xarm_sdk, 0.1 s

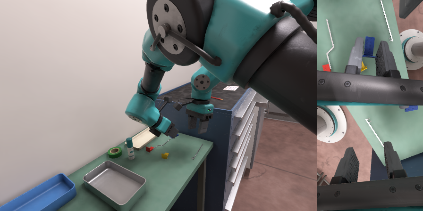R 610 -11 131, -2 16 -99, 100 -8 -3, 44. L 682 61 113, -7 -70 -71, -100 9 1, 24. Camera 243 450 430, 76 -57 -32, -62 -79 -6
right.set_servo_cartesian([610.2, -11.4, 130.7, -178.4, -9.2, 85.3])
right.set_gripper_position(396)
left.set_servo_cartesian([682.3, 60.7, 112.9, 179.1, -45.0, -94.5])
left.set_gripper_position(216)

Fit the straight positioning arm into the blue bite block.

right.set_servo_cartesian([614.4, -15.2, 86.9, -179.6, -2.9, 100.9])
left.set_servo_cartesian([671.8, 76.4, 115.9, 179.1, -45.0, -94.0])
left.set_gripper_position(2)
